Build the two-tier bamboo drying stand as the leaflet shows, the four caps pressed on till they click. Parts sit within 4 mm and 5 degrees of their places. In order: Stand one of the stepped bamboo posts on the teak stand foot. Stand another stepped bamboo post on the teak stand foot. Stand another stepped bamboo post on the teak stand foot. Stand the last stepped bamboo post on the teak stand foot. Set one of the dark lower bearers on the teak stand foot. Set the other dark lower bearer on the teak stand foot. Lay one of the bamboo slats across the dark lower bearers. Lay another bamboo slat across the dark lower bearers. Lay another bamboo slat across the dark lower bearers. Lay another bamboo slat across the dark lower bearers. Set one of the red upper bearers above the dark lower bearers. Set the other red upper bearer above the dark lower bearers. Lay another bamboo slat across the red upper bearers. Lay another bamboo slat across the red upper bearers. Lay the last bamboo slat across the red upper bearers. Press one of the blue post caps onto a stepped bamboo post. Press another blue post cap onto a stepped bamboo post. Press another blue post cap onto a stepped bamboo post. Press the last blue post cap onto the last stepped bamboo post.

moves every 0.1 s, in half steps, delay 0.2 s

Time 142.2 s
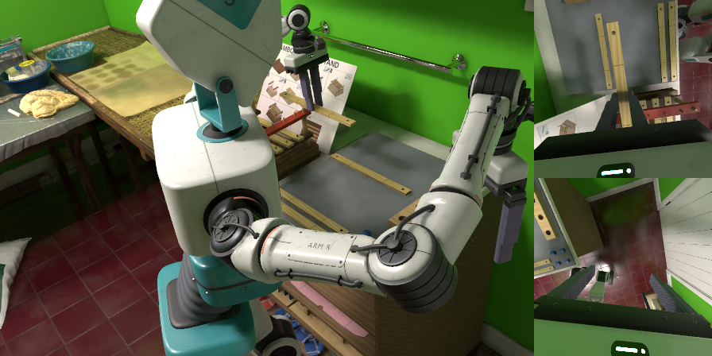C534 R572653419500600500525500403128e530613362 L509676601508599490423500437023e434637603

L428500573500498500500
L426504575
L426506575
L428508573500498500500
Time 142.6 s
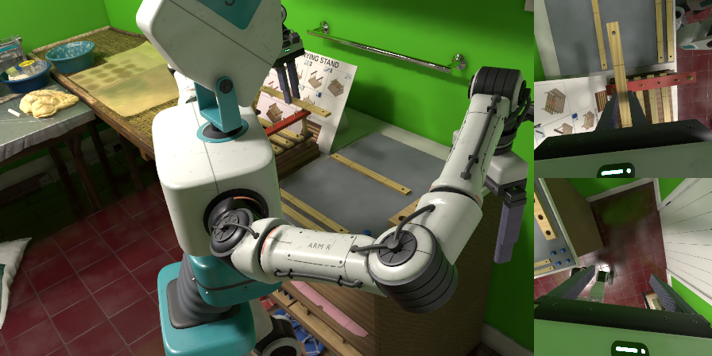C534 R572653419500600500525500403128e530613362 L493676618509599490423500436023e421634600

L435512566
L444512557e479502492
L460512540
L477508526
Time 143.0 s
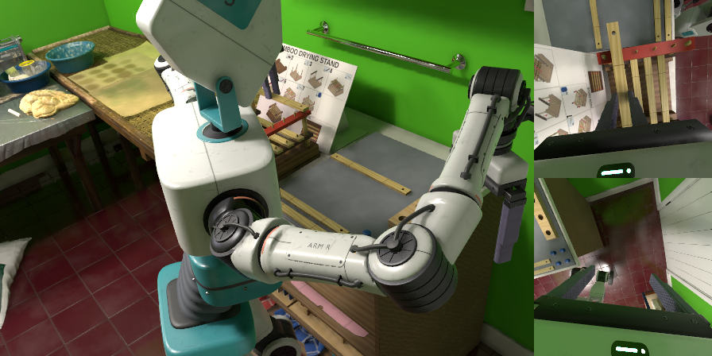C534 R572653419500600500525500403128e530612362 L479678632509599489424500435023e414632598

L491506511
hold
L500500500
hold
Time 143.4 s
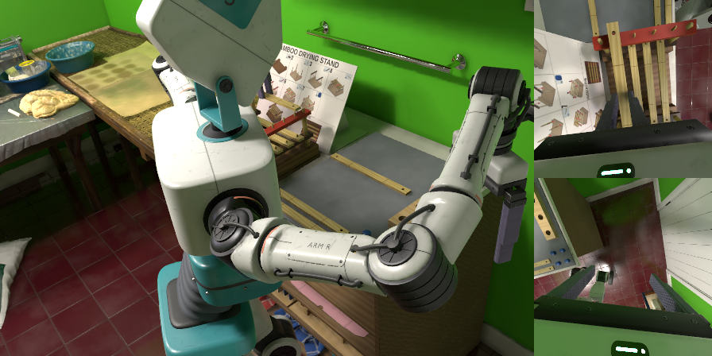C534 R572653419500600500525500403128e530612362 L476680636509599490424500435023e413632597

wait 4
L500506498500498500500
L498516498
L498522500
L500524500
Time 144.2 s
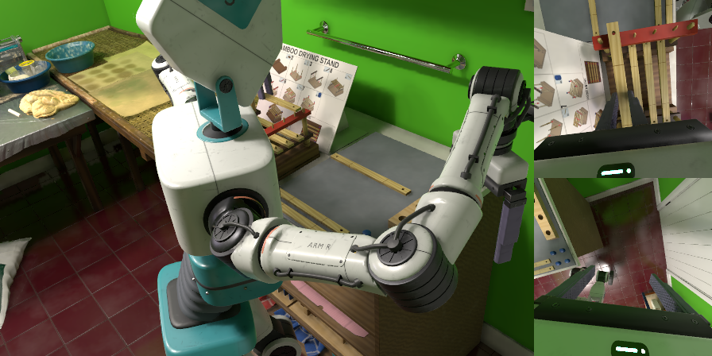C534 R572653419500600500525500403128e530612362 L476681635509599490424500435023e412632597

L500524500
L500520500
L500510500
hold
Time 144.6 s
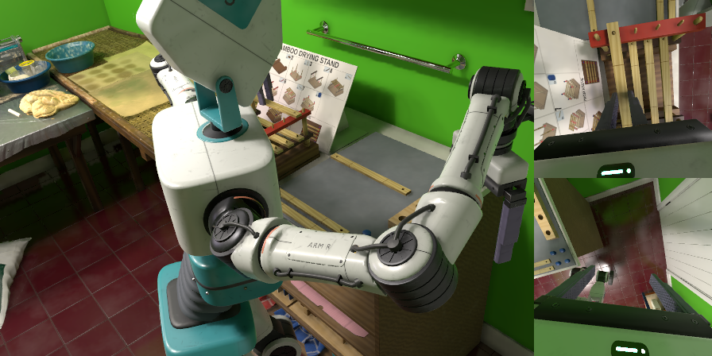C534 R572653419500600500525500403128e530612362 L476686635509599490424500435023e411632597

hold
L500502500500500502510
L500502500500500500508
L500502500500500500500
hold
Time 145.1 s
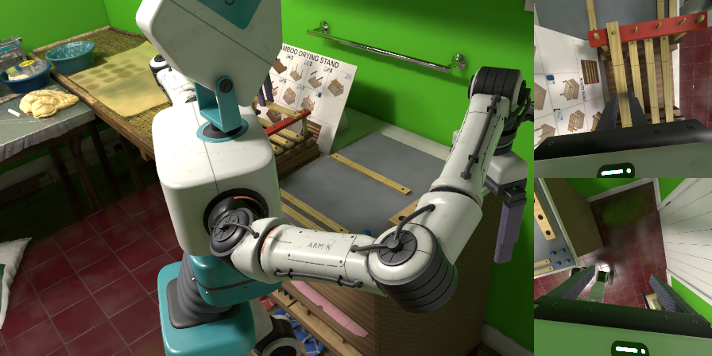C534 R572653419500600500525500403128e530612362 L476686635509599489424500435023e411632597

hold
hold
hold
hold
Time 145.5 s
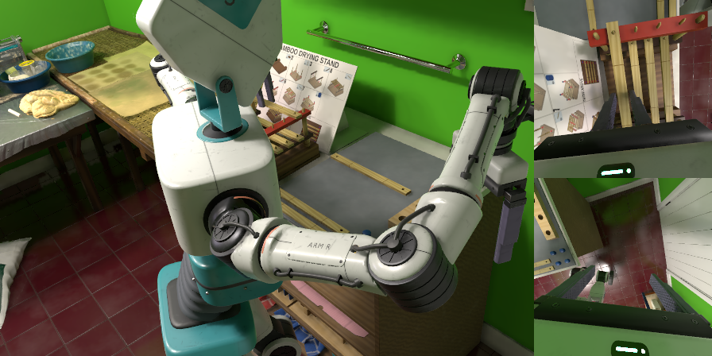C534 R572653419500600500525500403128e530612362 L476687635509599489424500435031e411632597

L500488500
L500474500
L506462497
L517458490
L539466474
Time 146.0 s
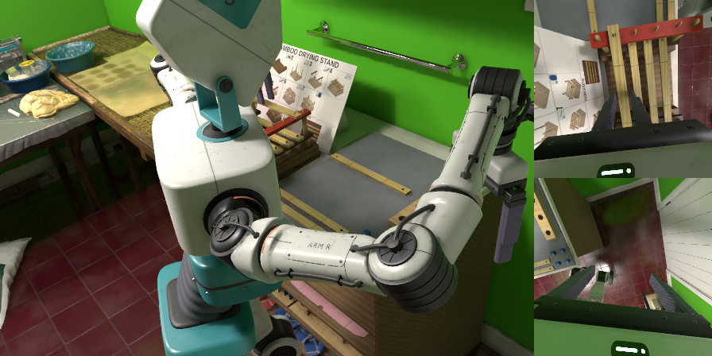C534 R572653419500600500525500403128e530612362 L476682635509599489424500435031e412632597

L560478460
L575492449
L586504444500502500503
L588512442
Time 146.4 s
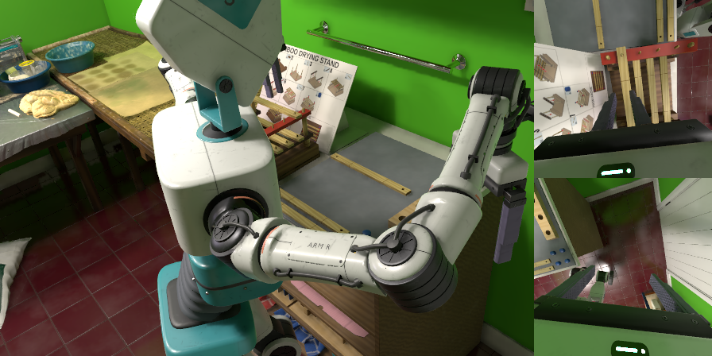C534 R572653419500600500525500403128e530612362 L488676627509599490424500435031e420634600

L588516440
L584524440
L580534442498502500500
L576544443
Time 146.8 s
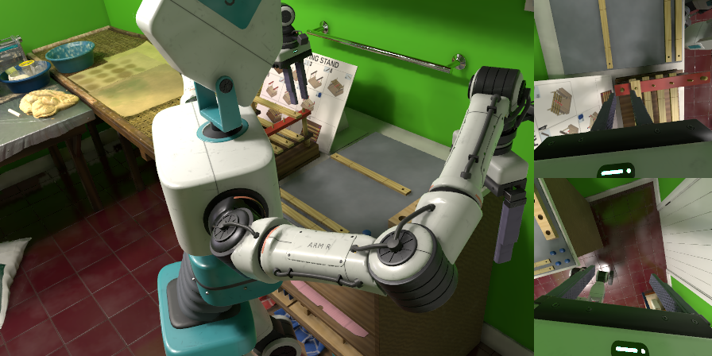C534 R572653419500600500525500403128e530612362 L507680614508599490424500435034e433637603

L572554443
L568560444500502498500
L566564446
L564564446500502498500e549518497
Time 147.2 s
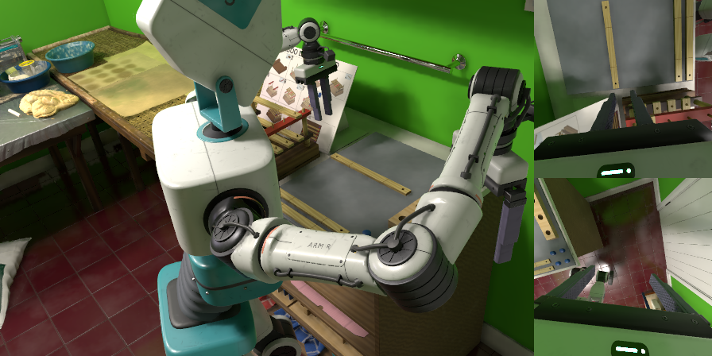C534 R572653419500600500525500403128e530612362 L523692601508599489423499436034e445642604

L562566446
L562564446
L560566446500502500500
L557562451
